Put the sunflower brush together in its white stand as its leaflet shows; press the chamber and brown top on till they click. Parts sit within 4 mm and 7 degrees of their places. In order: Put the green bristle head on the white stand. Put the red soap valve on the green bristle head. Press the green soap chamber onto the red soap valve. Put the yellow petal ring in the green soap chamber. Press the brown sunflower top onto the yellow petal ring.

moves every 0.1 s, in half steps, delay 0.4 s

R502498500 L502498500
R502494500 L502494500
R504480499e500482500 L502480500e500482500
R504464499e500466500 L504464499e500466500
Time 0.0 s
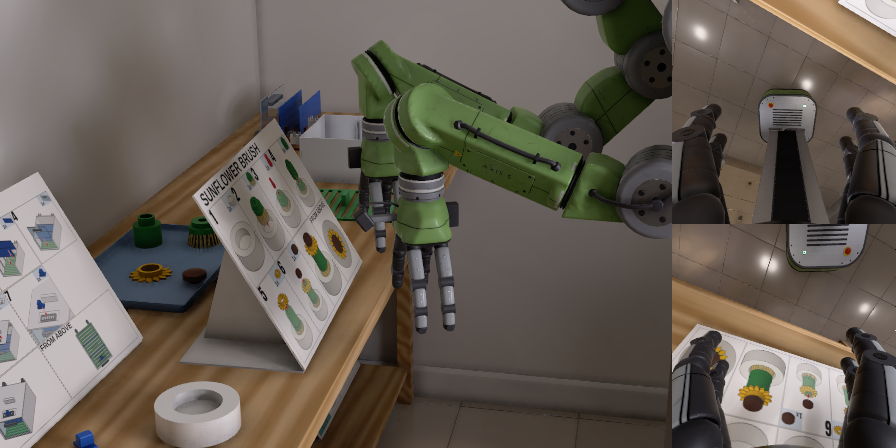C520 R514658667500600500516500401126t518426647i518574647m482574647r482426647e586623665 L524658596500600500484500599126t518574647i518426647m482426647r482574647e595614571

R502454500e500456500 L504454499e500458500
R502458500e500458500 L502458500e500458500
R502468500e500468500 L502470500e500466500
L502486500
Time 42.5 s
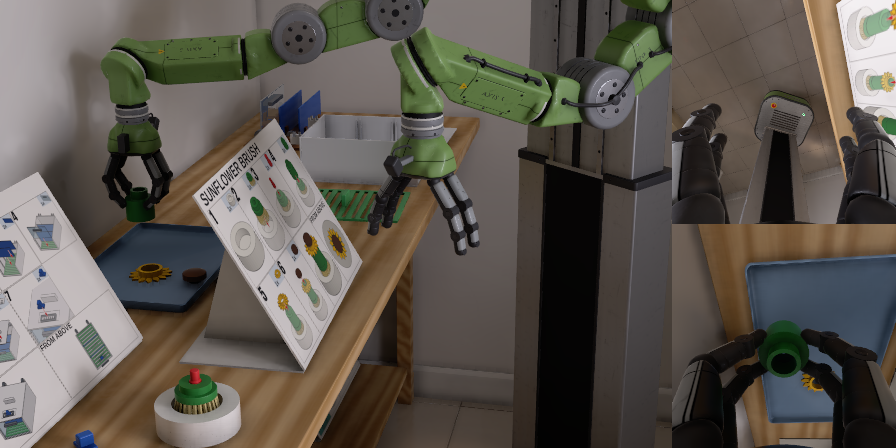C520 R404665737499600500596501472034t520476645i518525646m482524646r482475645e482593743 L527647630500600500419500559126t518574647i518426647m482426647r482574647e594605662

R504422428
R514430423
R524438417
R541458416
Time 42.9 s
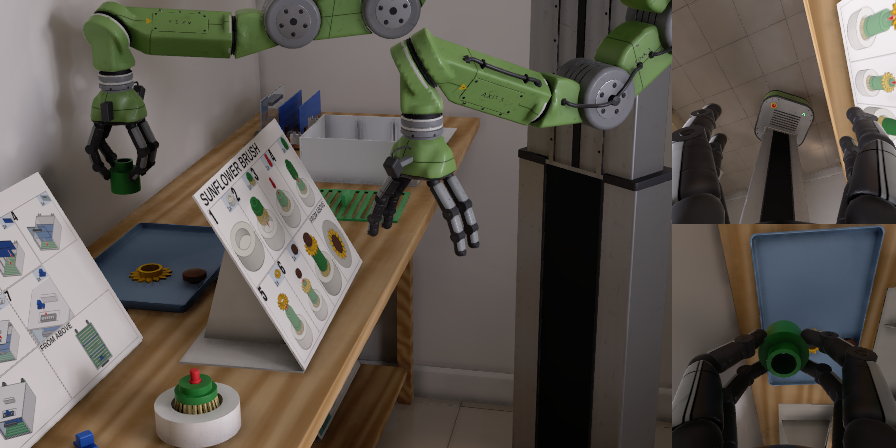C520 R401647723500600500596501472034t520476645i518525646m482524646r482475645e479585736 L527647630500600500420500559126t518574647i518426647m482426647r482574647e594605662

R555476416
R565496419
R568510424
R559518440i501460480m501462481r501539481
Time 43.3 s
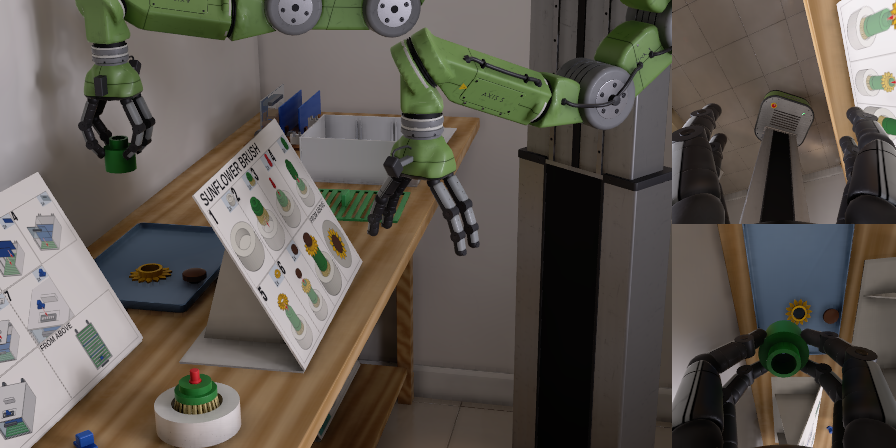C520 R405633706499600500596501472034t520476645i518525646m482524646r482475645e479578728 L527647630500600500420500559126t518574647i518426647m482426647r482574647e595605662

R543516460
R523508479
R508502494
Ri501460479m501462480r501539480
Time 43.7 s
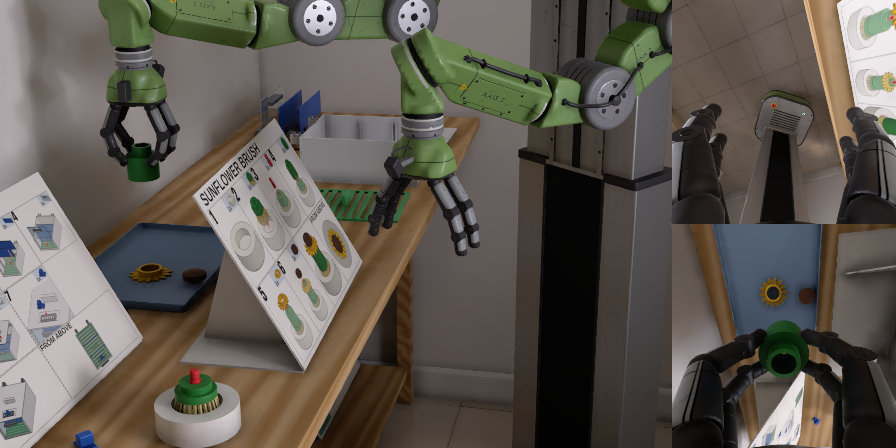C520 R418633689499600500596501472034t520476645i518525646m482524646r482476645e487581721 L527647630500600500420500559126t518574647i518426647m482426647r482574647e595605662

hold
Ri501460479m501462480r501539480
Rt498526489i501460480m501462481r501539481
Ri501460480m501462481r501539481
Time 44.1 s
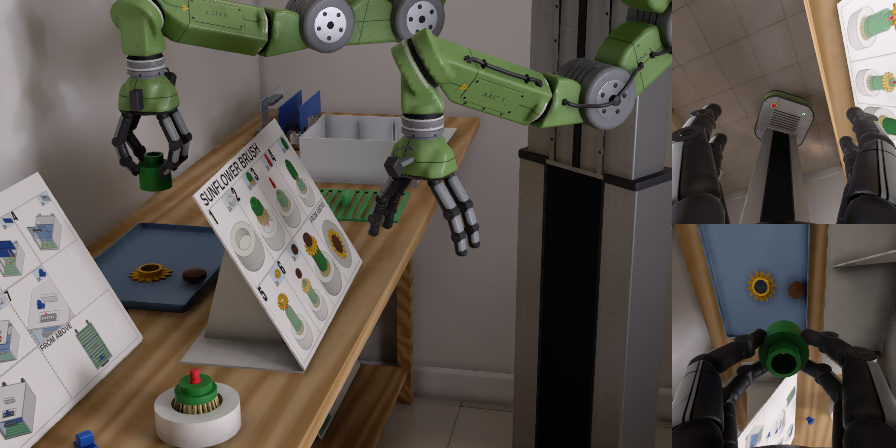C520 R422635685500600500596500472034t520476645i518525646m482524646r482476645e491584719 L527647630500600500420500559126t518574647i518426647m482426647r482574647e594605662

R504498501i501460480m501462481r501539481
Ri501460480m501462481r501539481
Ri502460480m502462481r502539481
Ri502460480m502462481r502539481
Ri502460480m502462481r502539481
Ri502460480m502462481r502539481 B502502500
Ri502460480m502462481r502539481 B507508500
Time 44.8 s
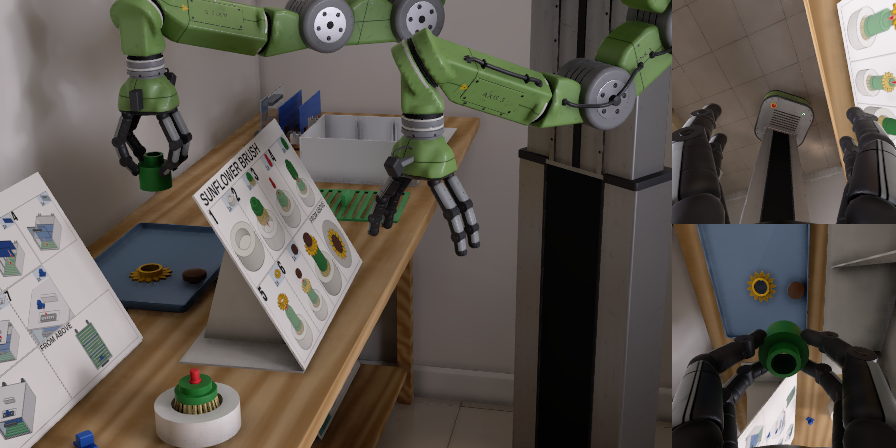C520 R422635685500600500596500472034t519475645i518525646m482524646r482475645e491584719 L527647630500600500420500559126t518574647i518426647m482426647r482574647e595605662

Ri502460480m502462481r502539481 B515517500
Ri502460480m502462481r502539481 B523526500
Ri502460480m502462481r502539481 B530533500
Ri502460480m502462481r502539481 B535540501
Ri502460480m502462481r502539481 B539545501
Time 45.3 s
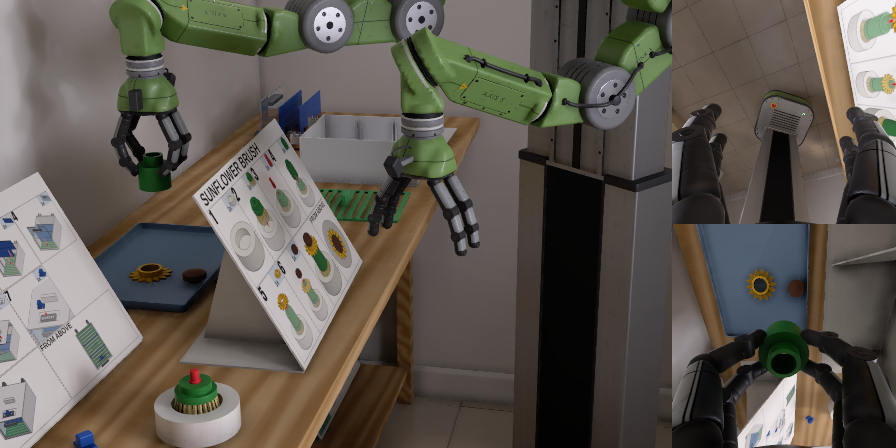C520 R422635683500600500596500472034t519475645i518525646m482524646r482475645e491584717 L527647628500600499420500559126t518574647i518426647m482426647r482574647e594605660

R502498501i502460480m502462481r502539481 B542548500
Ri502460480m502462481r502539481 B543548500
Ri502460480m502462481r502539481 B542548501
Ri502460480m502462481r502539481 B540546501
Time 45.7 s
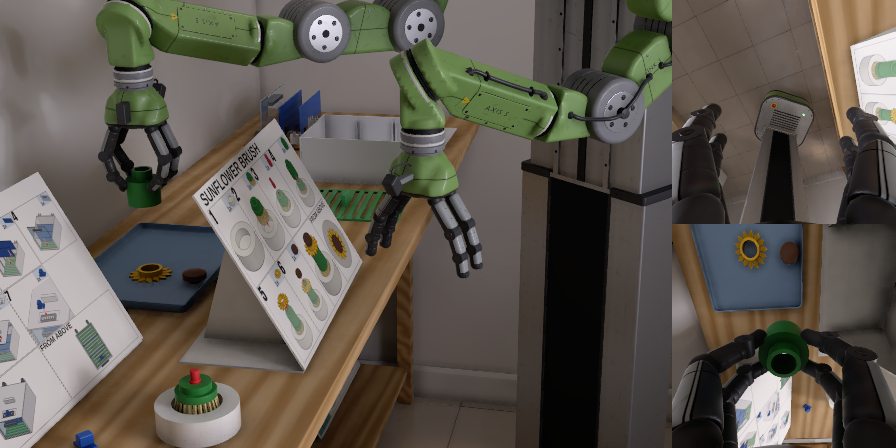C520 R420635661500600500596500473034t519475645i518525646m482524646r482475645e489584699 L525647606500600500419500559126t518574647i518426647m482426647r482574647e593605642

Ri502460480m502462481r502539481 B537542500
Ri502460480m502462481r502539481 B532536500
Ri502460480m502462481r502539481 B526529501
Ri502460480m502462481r502539481 B519522501
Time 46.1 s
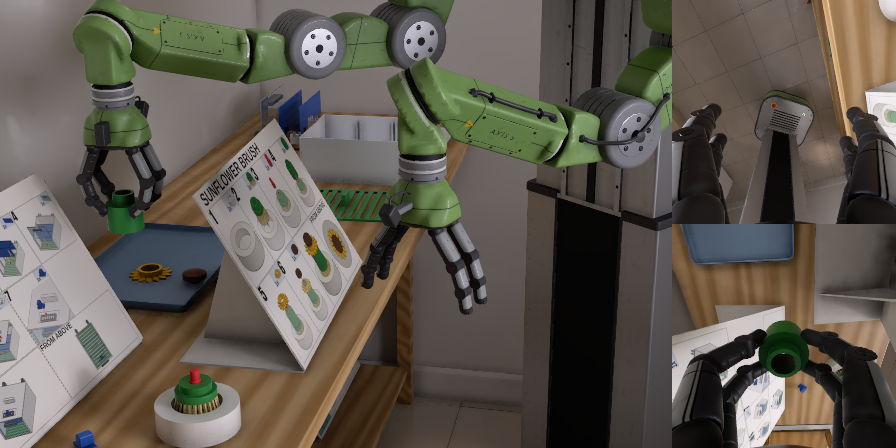C520 R418635633500600500596500473034t519475645i518525646m482524646r482475645e487584671 L523647578500600500419500559126t518574647i518426647m482426647r482574647e591605614

Ri502460480m502462481r502539481 B511513500
Ri502460480m502462481r502539481
Ri502460480m502462481r502539481
Ri502460480m502462481r502539481
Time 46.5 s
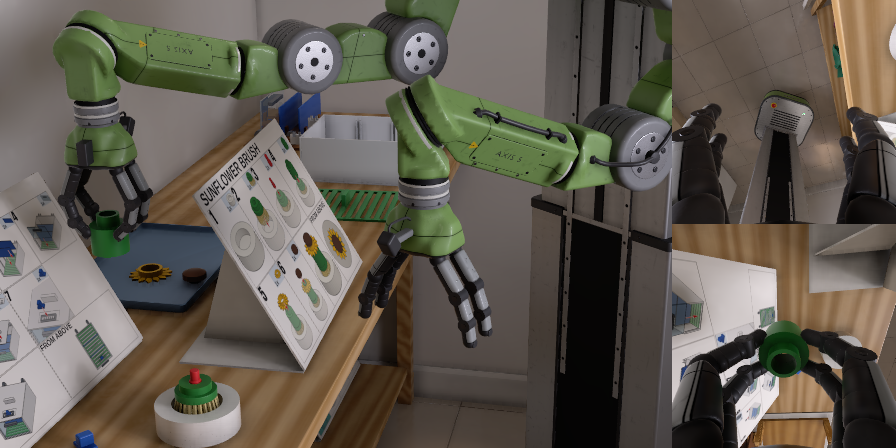C520 R417635612500600501596500473034t519475645i518525646m482524646r482475645e486584650 L522648557500600501419499559126t518574647i518426647m482426647r482574647e589605593

Ri502460479m502462480r502539480
Ri502460479m502462480r502539480
Ri502460480m502462481r502539481
Ri502460480m502462481r502539481
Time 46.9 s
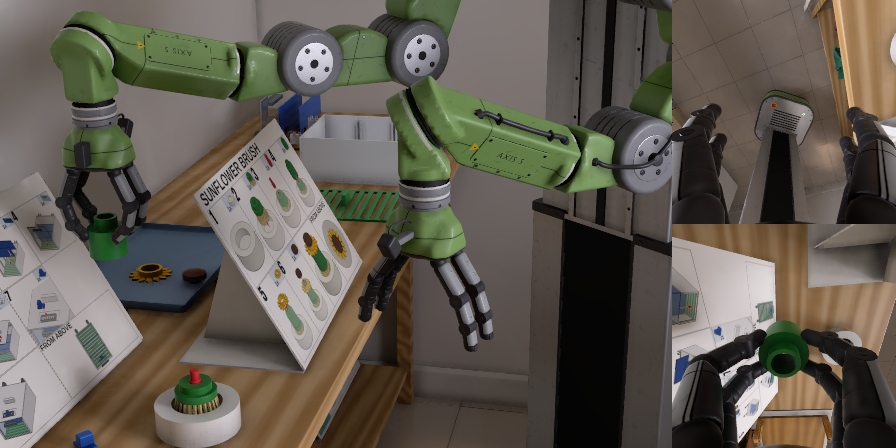C520 R417635611500600500596500473034t519475645i518525646m482524646r482475645e485584645 L522647556500600500419500559126t518574647i518426647m482426647r482574647e589605589

Ri502460479m502462480r502539480
Ri502460479m502462480r502539480
Ri502460479m503462480r503539480
R507500498i503460479m503462480r503539480
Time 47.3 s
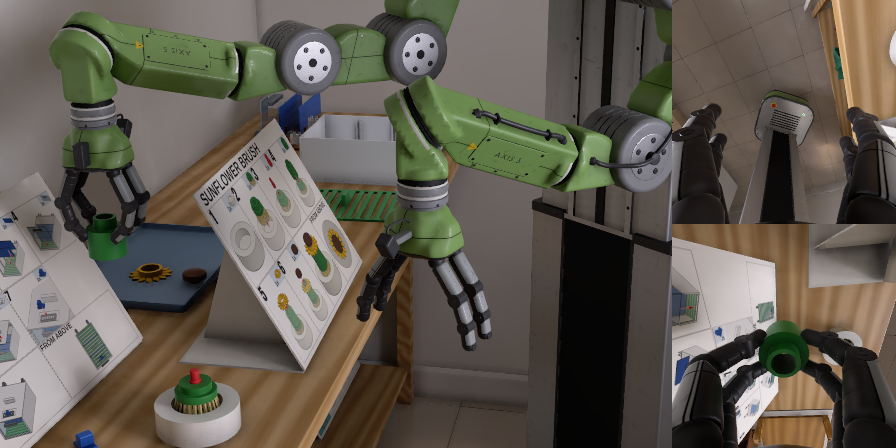C520 R416635611500600500596500473034t519475645i518525646m482524646r482475645e485584645 L521647556500600500419500559126t518574647i518426647m482426647r482574647e589605589

R516508480i503460479m503462480r503539480
R530518461i503460479m503462480r503539480
R546526443i503460479m503462480r503539480
R559532434i503460479m503462480r503539480
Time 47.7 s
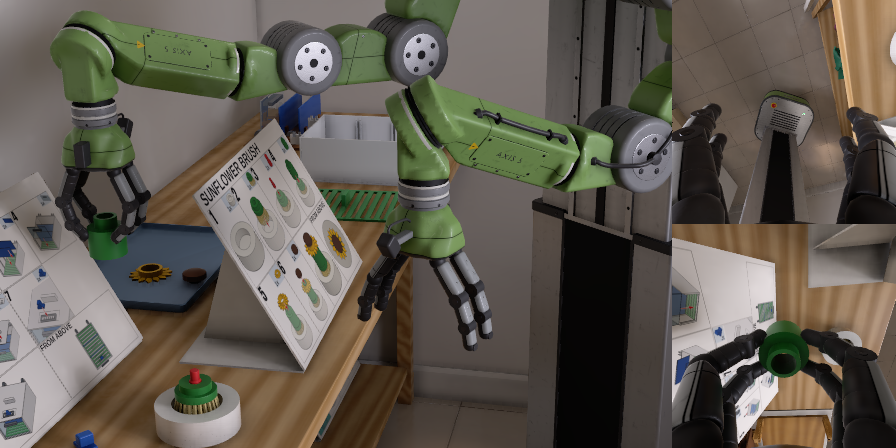C520 R417635611500600500596500473034t519475645i518525646m482524645r482475645e485584645 L522647556500600500419500559126t518574647i518426647m482426647r482574647e589605589

R564538431i503460479m503462480r503539480
R565540434498500499500i503460479m503462480r503539480
R565542436i503460479m503462480r503539480
R562546437i503460479m503462480r503539480
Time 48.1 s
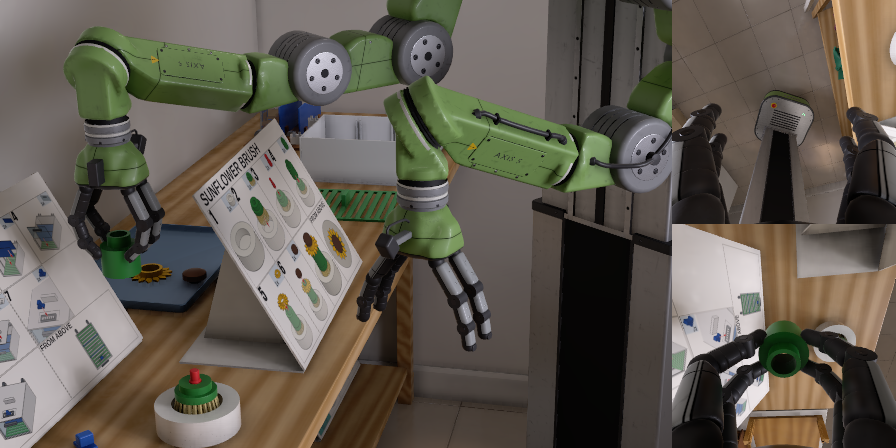C520 R424640601500600500596500473034t519475645i518525646m482524645r482475645e488587642 L522647556500600500419500559126t518574647i518426647m482426647r482574647e589605589

R560548436i503460479m503462480r503539480
R557546441i503460479m503462480r503539480
R543542458i503460479m503462480r503539480
R528532475i503460479m503462480r503539480
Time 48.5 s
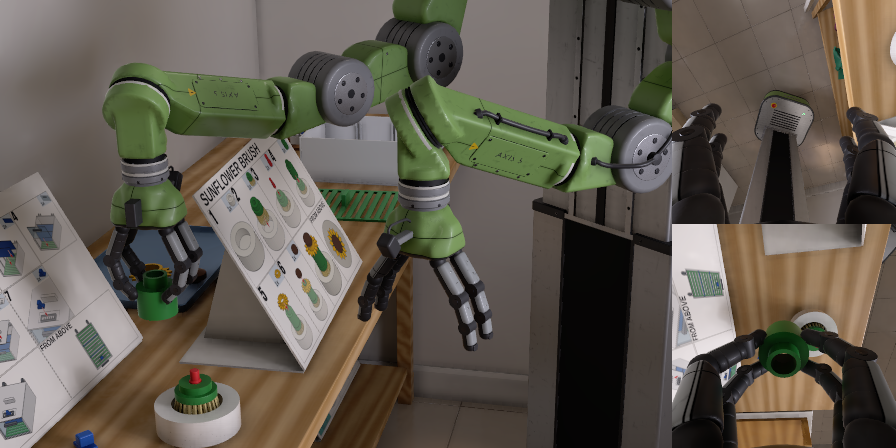C520 R438649587500600500596500473034t519475645i518525646m482524645r482475645e496594637 L522647556500600500419500559126t518574647i518426647m482426647r482574647e589605589

R514516489i503460479m503462480r503539480
Ri503460479m503462480r503539480
Ri503460479m503462480r503539480
Ri503460479m503462480r503539480
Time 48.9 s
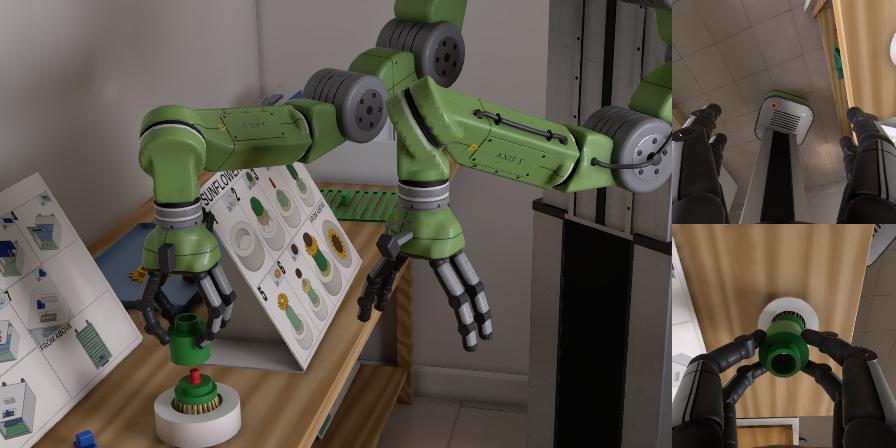C520 R448659576500600501596500473034t519475645i518525646m482524645r482475645e501599632 L522647556500600500419500559126t518574647i518426647m482426647r482574647e589605589

Ri503460479m503462480r503539480
Ri503460479m503462480r503539480
Ri503460479m503462480r503539480
Ri503460479m503462480r503539480
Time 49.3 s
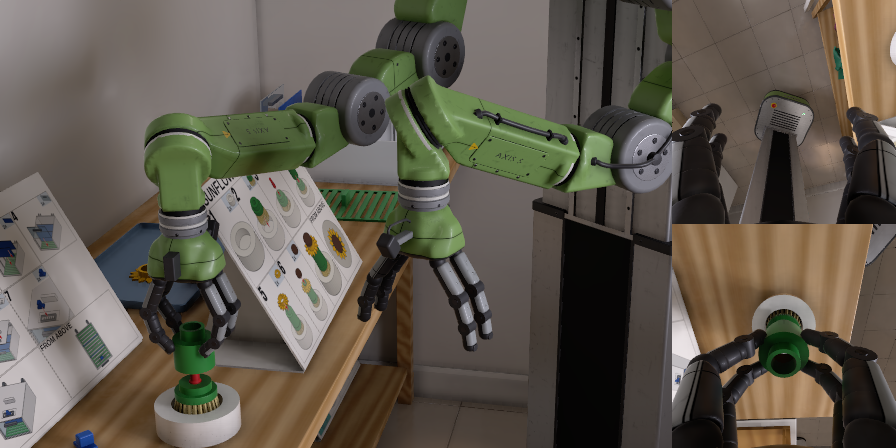C520 R449661575500600500596500473034t519475645i518525646m482524645r482475645e501600632 L522647556500600500419500559126t518574647i518426647m482426647r482574647e589605589

Ri503460479m503462480r503539480
Ri503460479m503462480r503539480
Ri503460479m503462480r503539480
Ri503460479m503462480r503539480e497510497
R500506500i503460479m503462480r503539480
R499514498i503460479m503462481r503539481
R499518496i503460479m504462481r504539481
R502524501i503460479m504462480r504539480
R502522501t498526489i504460479m504462480r504539480
